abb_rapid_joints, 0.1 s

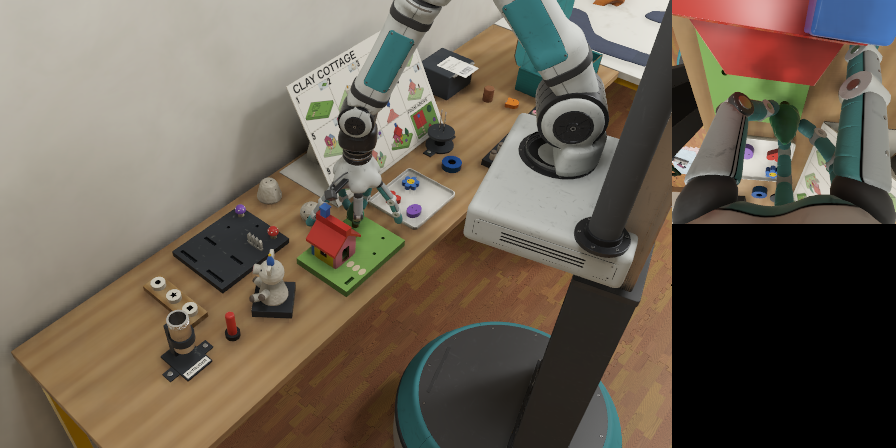R joints -17 27 131 1 22 76, 425 112 63, -1 0 -100, 50 -87 -1, 32, tips 0 -23 146, 100 -33 140, 16 20 146, -14 20 146, -89 -29 145. Torso joints 712. Base. Camera -31 1097 1083, 33 -64 -70, -89 -46 0
MoveAbsJ [-16.7,27.0,131.2,0.9,22.0,76.0], vmax, fine, tool0;
g_MoveTo 32.4;
Set_thumb [0.0,-23.3,146.0];
Set_index [99.6,-32.7,140.1];
Set_middle [15.5,20.0,146.1];
Set_ring [-13.6,19.7,146.2];
Set_little [-88.6,-28.6,145.0];
Set_torso [711.9];
Set_base [0.0,0.0,0.0];

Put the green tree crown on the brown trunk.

MoveAbsJ [-16.7,26.9,131.2,0.9,22.0,76.0], vmax, fine, tool0;
g_MoveTo 18.5;
Set_thumb [0.0,-22.4,145.5];
Set_index [100.1,-32.9,139.8];
Set_middle [14.5,19.5,145.6];
Set_ring [-13.1,19.2,145.7];
Set_little [-89.1,-28.6,145.0];
